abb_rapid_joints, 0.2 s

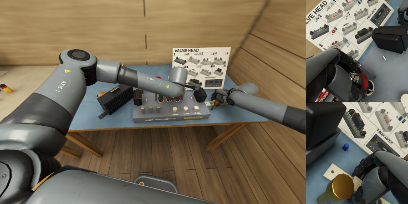R joints 59 71 -79 89 68 -32 30, 676 -329 817, 0 -1 -100, 97 24 0, 33, tips 17 19 124, 25 69 125, 6 70 125, -13 40 66. L joints 90 38 -95 101 51 -60 87, 610 -59 907, 1 0 -100, -98 18 -1, 32, tips 17 -22 124, 26 -71 125, 6 -71 124, -14 -42 57. Torso joints 605. Camera 127 14 1357, 65 12 -75, 19 -98 0
T_ROB_R: MoveAbsJ [59.5,71.0,-79.3,88.6,67.6,-31.9,29.9], vmax, fine, tool0;
T_ROB_R: g_MoveTo 33.4;
T_ROB_R: Set_thumb [16.8,19.4,123.8];
T_ROB_R: Set_index [25.5,68.8,125.4];
T_ROB_R: Set_middle [5.6,69.7,125.1];
T_ROB_R: Set_ring [-13.1,39.9,66.5];
T_ROB_L: MoveAbsJ [89.8,38.0,-94.6,100.6,51.2,-60.1,87.1], vmax, fine, tool0;
T_ROB_L: g_MoveTo 32.3;
T_ROB_L: Set_thumb [16.6,-22.0,123.7];
T_ROB_L: Set_index [25.7,-70.9,124.5];
T_ROB_L: Set_middle [5.6,-70.8,124.5];
T_ROB_L: Set_ring [-13.5,-42.5,56.8];
Set_torso [604.6];

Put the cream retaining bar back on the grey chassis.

T_ROB_R: MoveAbsJ [59.4,71.0,-79.3,88.7,67.6,-31.9,30.0], vmax, fine, tool0;
T_ROB_R: g_MoveTo 16.1;
T_ROB_R: Set_thumb [18.8,41.4,117.8];
T_ROB_R: Set_index [24.5,58.8,121.4];
T_ROB_R: Set_middle [5.6,60.7,121.1];
T_ROB_R: Set_ring [-13.1,39.9,63.5];
T_ROB_L: MoveAbsJ [88.4,37.3,-95.1,99.9,49.4,-59.5,87.9], vmax, fine, tool0;
T_ROB_L: g_MoveTo 17.5;
T_ROB_L: Set_thumb [19.6,-50.7,115.4];
T_ROB_L: Set_index [24.7,-57.0,121.2];
T_ROB_L: Set_middle [5.6,-55.9,119.5];
T_ROB_L: Set_ring [-13.4,-42.3,56.9];
